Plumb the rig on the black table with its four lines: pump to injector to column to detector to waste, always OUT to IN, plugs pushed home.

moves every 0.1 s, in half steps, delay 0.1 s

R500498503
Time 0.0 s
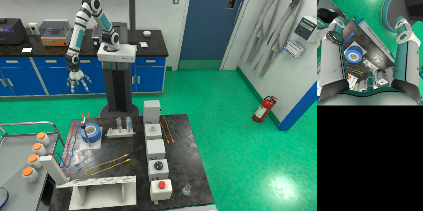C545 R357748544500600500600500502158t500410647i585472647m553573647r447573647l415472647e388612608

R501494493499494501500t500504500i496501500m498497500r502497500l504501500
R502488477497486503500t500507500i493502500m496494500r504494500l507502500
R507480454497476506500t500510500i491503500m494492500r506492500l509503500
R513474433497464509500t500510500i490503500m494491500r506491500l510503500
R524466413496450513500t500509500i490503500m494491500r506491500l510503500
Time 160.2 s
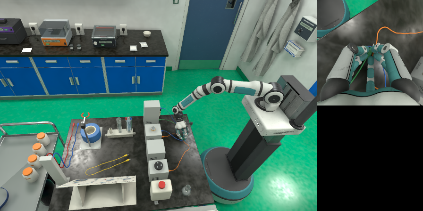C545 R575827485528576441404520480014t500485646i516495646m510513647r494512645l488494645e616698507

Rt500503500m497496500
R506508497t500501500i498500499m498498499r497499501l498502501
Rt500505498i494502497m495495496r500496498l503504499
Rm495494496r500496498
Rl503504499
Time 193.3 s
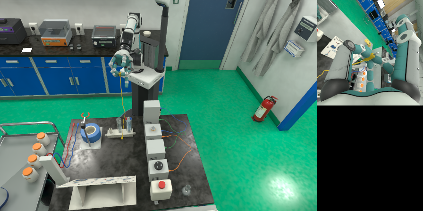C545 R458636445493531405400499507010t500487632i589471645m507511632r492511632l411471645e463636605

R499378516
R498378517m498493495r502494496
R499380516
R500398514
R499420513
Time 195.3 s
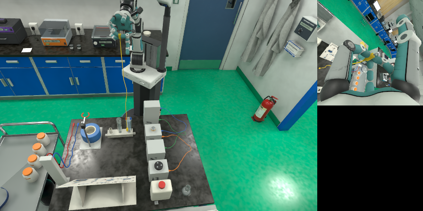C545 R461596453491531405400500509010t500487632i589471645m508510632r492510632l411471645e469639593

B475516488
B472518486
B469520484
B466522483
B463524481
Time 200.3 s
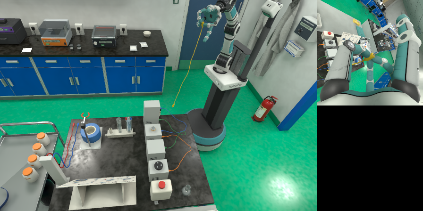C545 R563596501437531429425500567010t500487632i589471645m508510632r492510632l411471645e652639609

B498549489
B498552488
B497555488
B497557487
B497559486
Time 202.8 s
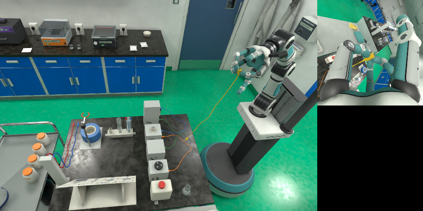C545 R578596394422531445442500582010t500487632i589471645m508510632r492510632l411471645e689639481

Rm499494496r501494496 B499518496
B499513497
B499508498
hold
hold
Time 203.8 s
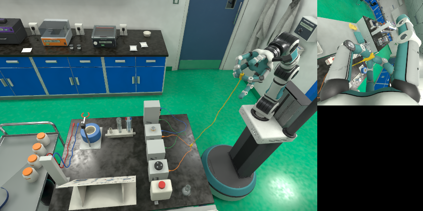C545 R578596390422531446443500582010t500487632i589471645m508510632r492510632l411471645e690639475

hold
R504508507501500499500
R507522510504500496500
R508536512505500491500
R509550514507502490500
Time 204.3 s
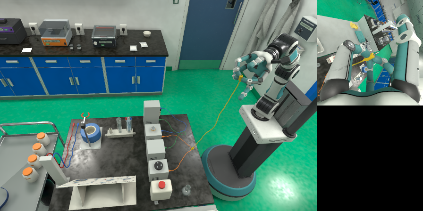C545 R579601391423535447443500582010t500487632i589471645m508510632r492510632l411471645e692638477

R509570514511502485500
R510582512512500481500
R506594511513500480500
R505602510515500478500
R504606507516500477500
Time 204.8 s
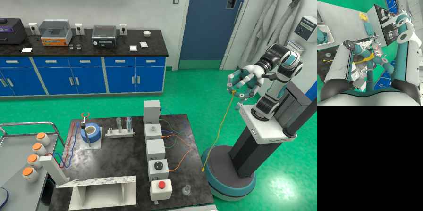C545 R580625394430552452443500582010t500487632i589471645m508510632r492510632l411471645e696637481

R503606506516500477500
R502606504516500477500
R502604504515500478500
R502594504513500480500
R502582504512500481500
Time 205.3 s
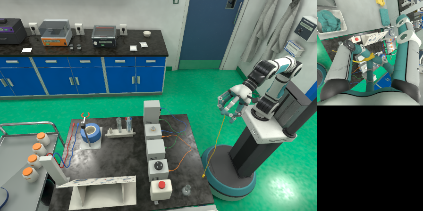C545 R581652394441570460443500583010t500487632i589471645m508510632r492510632l411471645e695637480

R502568504511500485500
R501560501509500487500
R503548503507500490500
R503538506505502491500
R505526524504504493500t499508494r501494498
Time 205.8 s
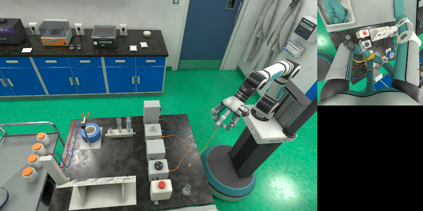C545 R581670394451580467444500583010t500487632i589471645m508510632r492510632l411471645e691638477

R510518545504504496500
R513524562504506496500
R512534563504508493500r502494496
R508524541
R503508514503502497500
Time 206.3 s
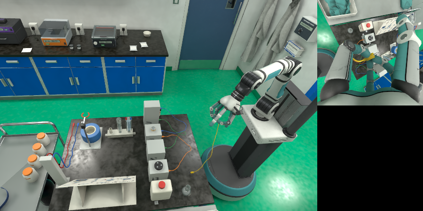C545 R583677407453584472448500585010t500487632i589471645m508510632r492510632l411471645e696637481

hold
R501498501
R503502508
R505532532504504493500
R509568561508508486500
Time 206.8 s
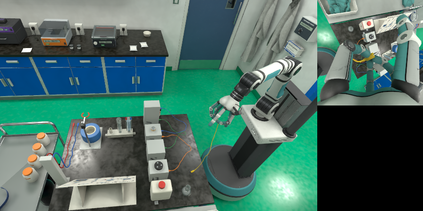C545 R583679408454585473449500586010t500487632i589471645m508510632r492510632l411471645e696637482

R510586575509510481500
R511586579511512480500
R511586582511512480500
R510586583511514480500
R503584585509514481500
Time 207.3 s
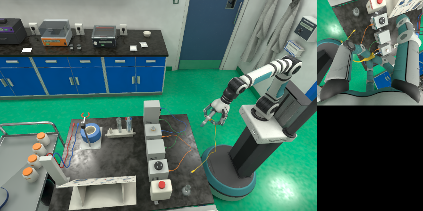C545 R586705430469594486459500591010t500487632i589471645m508510632r492510632l411471645e696636485

R496582586509514481500
R493582587508516480500
R493582587508516480500
R493582587508516480500
R493580587506518481500
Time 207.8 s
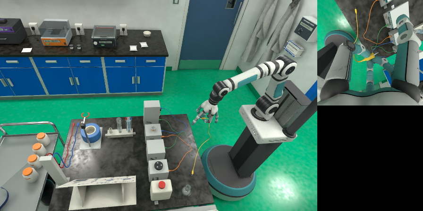C545 R585728453486599496472500596010t500487632i589471645m508510632r492510632l411471645e687638485

R490582587506518481500
R487580587504516481500
R486580588500516486500
R488582590496516493500
R490582589491514497500m499494497r502494495
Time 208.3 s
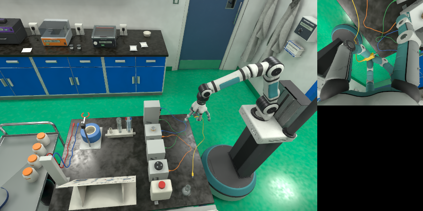C545 R582751477500600497488503599010t500487632i589471645m508510632r492510632l411471645e673643488

R490580587490512499500
R483582583492502500500
R471586575492488500500
R448584553490474499500
R427580525490462499500
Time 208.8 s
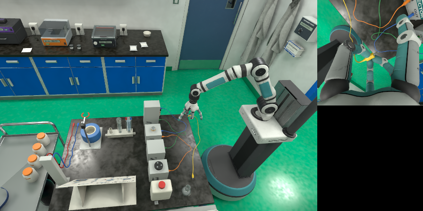C545 R574774496503599488483513598010t500487632i589471645m508510632r492510632l411471645e656654497

R419576493492454500500
R421574467492452500500
R431572442491450497500
R448572424493448496500
R470568409493450496500
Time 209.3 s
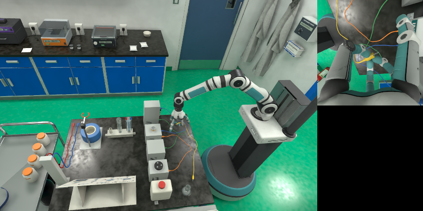C545 R555795486513598483443522579010t500487632i589471645m508510632r492510632l411471645e634680494

R491566404493452496500
R512568405493454496500
R524570407496454496500
R527574413496452496500
R523578417497450497500
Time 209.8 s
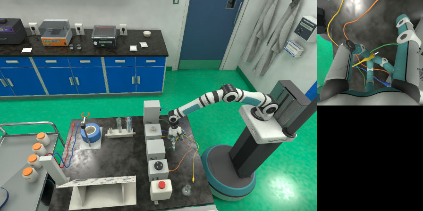C545 R557814461525596487416528545010t500487632i589471645m508510632r492510632l411471645e627699481

R516568433499458499500
R510552449500466500500
R504536463499474501500
R502526472499480501500
R501520484t500507495m496495495r504495496
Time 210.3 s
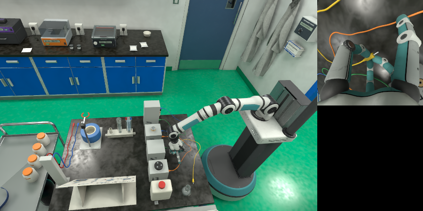C545 R559828447529596495406529518010t500487632i589471645m508510632r492510632l411471645e626714471

R503520494
R503516500
R501508501
R503506503
hold
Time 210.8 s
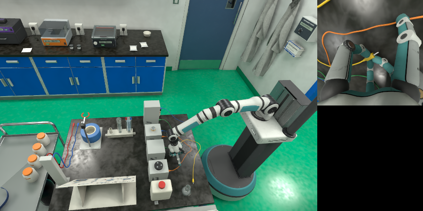C545 R559831446529596494406529517010t500487632i589470645m507510631r493510632l411471645e625717471

R503504503
hold
Rm496495496
Rt500503497i505500497m499498498r501498498l495499498
Rt500495500i514497492m503504500r496504500l490497495
Rt500489501m507509501r493510501l480494487
Rt500489502i518495488m508511502r492511502l486495491
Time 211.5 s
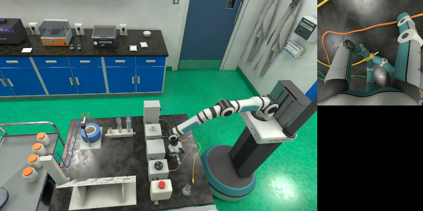C545 R559831446528596495406529517012t500484632i597468641m508511630r492510630l405469642e625717471

Rt500491501i512496490m508511503r492512503l488496491
Rt500497500i509497492m507510503r493511503l492497493
Rm506509503r494509503
Ri502499498r495508503
Ri502499498m504507504r496507504l496499496
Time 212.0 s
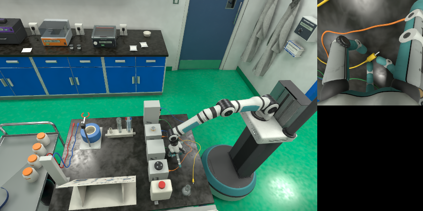C545 R559831446528596495406528517034t500474633i609465633m515520631r485520631l390464632e625717471

Rl497499497
R503502503i504499496r497506505
R503494503l497499497
R503476503m502506505
R506456503
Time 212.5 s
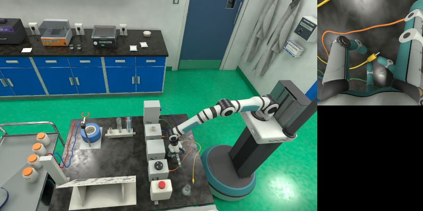C545 R559830446528596495406528517040t500475633i609465633m518524633r483523634l389464631e626715471

R507426504m498498500r501498500
R510404504m497495498r503495498
R513394504m497494497
R519394504r502497498
R521394504
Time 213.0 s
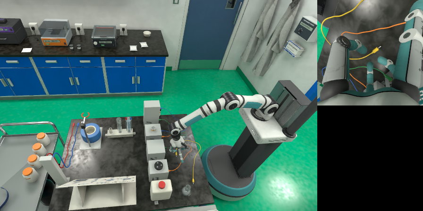C545 R561811447528596495406529517038t500475633i609465633m516523634r484522634l388464630e629699472

R523398505
R523410505
R520428505
R516458504
hold
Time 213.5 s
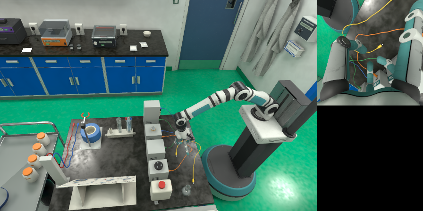C545 R567785447528596495406529517035t500475633i609465633m515521633r485521633l388464630e637678473

R501498501
hold
R502498504500498500500
R503498503t500494505i501500499m504505505r497505505l501500501
Rt500478513i493502505m515520514r486520514l510503507
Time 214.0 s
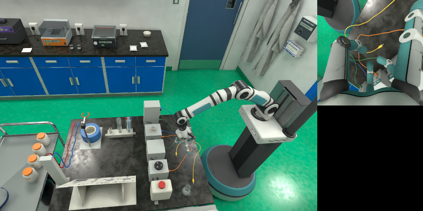C545 R567784447529596495406529516036t500474633i609465633m515521633r485521633l388464630e637678473

Rt500457516i483505511m525535516r475534516l519506513
Rt500448510i480506511m531542509r469542509l523508514
Rt500460502i486505507m526535501r474535501l517506510
Rt500475497
Ri498501500
